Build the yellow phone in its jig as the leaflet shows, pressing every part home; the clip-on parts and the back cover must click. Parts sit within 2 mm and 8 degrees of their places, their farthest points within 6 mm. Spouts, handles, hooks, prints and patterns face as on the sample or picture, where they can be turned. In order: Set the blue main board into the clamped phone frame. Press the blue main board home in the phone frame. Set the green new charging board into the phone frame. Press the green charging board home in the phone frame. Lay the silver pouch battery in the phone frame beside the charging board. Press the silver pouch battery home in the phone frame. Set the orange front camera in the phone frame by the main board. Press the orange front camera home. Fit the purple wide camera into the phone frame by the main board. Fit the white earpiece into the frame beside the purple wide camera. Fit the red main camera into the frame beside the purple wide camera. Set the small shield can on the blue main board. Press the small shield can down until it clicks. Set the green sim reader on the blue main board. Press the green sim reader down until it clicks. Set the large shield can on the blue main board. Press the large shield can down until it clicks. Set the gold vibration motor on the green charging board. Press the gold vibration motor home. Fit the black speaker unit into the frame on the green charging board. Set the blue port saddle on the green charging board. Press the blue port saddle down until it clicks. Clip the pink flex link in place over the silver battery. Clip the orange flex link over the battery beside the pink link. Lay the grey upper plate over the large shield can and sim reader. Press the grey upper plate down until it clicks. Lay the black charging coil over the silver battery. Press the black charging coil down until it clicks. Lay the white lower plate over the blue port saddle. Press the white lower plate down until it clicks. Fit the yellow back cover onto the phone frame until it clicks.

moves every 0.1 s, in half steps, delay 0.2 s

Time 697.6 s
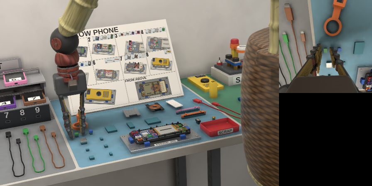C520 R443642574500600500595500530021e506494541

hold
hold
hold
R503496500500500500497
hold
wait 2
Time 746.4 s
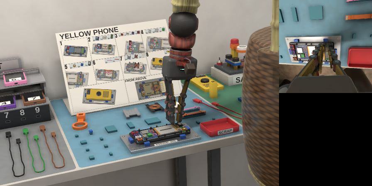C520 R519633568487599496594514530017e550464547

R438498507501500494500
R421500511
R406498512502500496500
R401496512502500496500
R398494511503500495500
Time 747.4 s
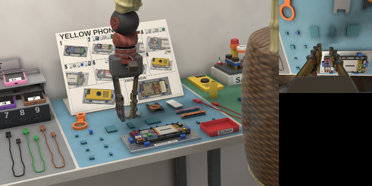C520 R478631574496600498595505530024e520470546

R418496511502500496500
R435498509
R455510506502500499500
R473520502
R487526500
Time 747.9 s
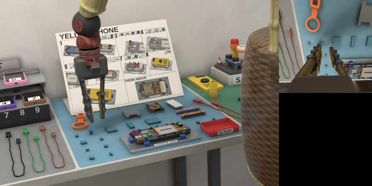C520 R457631576500600499595500531024e512479544

R497522500
R503512500
hold
hold
hold
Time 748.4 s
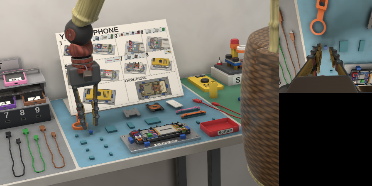C520 R454637577500600500595500530024e510484544

hold
R502502499
R502508499
R503512497
R503514500
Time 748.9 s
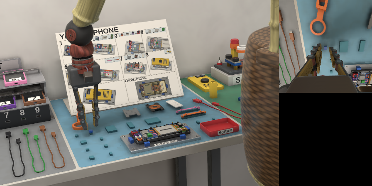C520 R454638577500600500595500530024e510485544

R503512500
R504510499
hold
hold
hold
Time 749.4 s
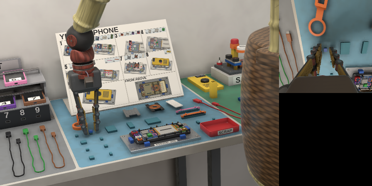C520 R454641577500600500595500530024e509488545

hold
hold
R502496499500500500485
R500496500
hold
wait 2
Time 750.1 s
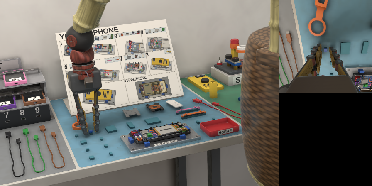C520 R454641577500600500595500530024e509488545

hold
hold
hold
R503496500501500502497
hold
hold
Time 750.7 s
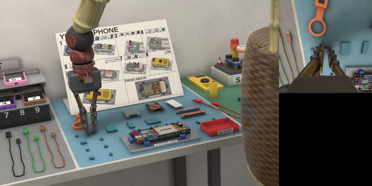C520 R454641577500600500595500530011e509488545

hold
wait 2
R503484497
R503470497
R504454499
R512450498
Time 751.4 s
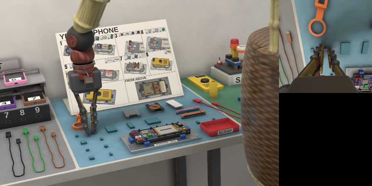C520 R454641577500600500595500530011e509488545

R523456497
R539472494500502503500
R564486489498502504500
R582494487499500506500
R601496484501500507500
